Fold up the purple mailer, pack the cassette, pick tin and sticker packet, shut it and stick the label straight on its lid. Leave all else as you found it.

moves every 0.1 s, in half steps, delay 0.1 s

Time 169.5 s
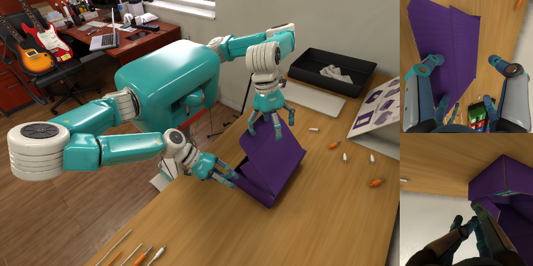C547 R514637324577557472562444555000t500518615i520500631m500523631r481500630e416571310 L550608354525594477597476508100t500557623i557500623m500443623r443500623e569574429

Rt500496502i493500487m500491487r506500488 Li500500499
Rt500489506i497500472m500493471r503500473
Rt500485508i505500466m500496464r495500466
Rt500484509i509500473m500495467r491500473 Li501500500
Rt500489505i507500485m500496478
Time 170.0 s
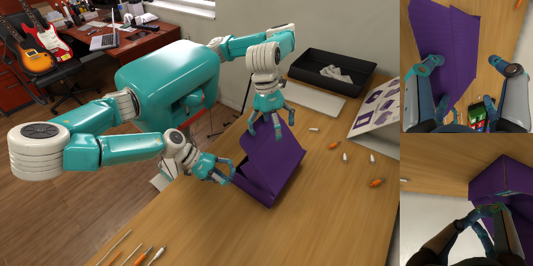C547 R514637324577557472562444555000t500508620i513500601m500518605r486500601e416571310 L550608353525594477597476508100t500557623i556500623m500443623r443500623e569574429

Rt500494502m500503493r496500495
Rt500497500i502500498m500503498r498500498
R500498500499496498500
R504502501496474493500
R506508500493450488500
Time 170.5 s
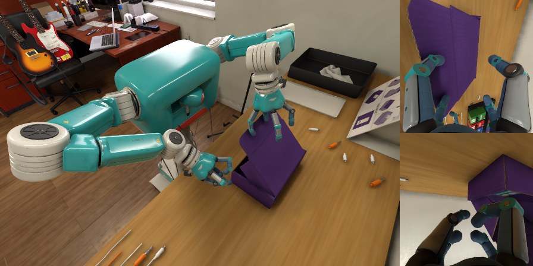C547 R514637325579556474559443557006t500500623i519500591m500519591r481500591e415572310 L550608354525594477597476508100t500557623i556500623m500443623r443500623e569574429

R506512502491438487500
R506514508491436487500 Li502500500
R505516512492436485500
R506518516492436485500
R524526530491436487500
